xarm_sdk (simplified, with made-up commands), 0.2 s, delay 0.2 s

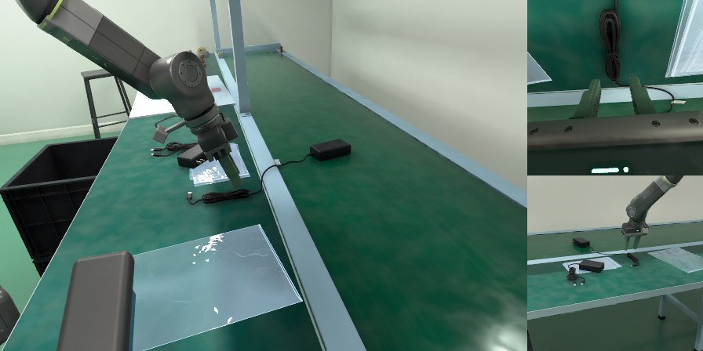R 566 -265 804, 25 -24 -94, 69 72 0, 38. Camera 84 -703 1133, 71 54 -46, 57 -82 -7
arm.set_servo_cartesian([565.6, -264.5, 803.7, -179.8, 20.0, 136.4])
arm.set_gripper_position(292)

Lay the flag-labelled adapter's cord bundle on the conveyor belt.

arm.set_servo_cartesian([548.6, -250.2, 771.4, -180.4, 20.1, 133.6])
arm.set_gripper_position(388)
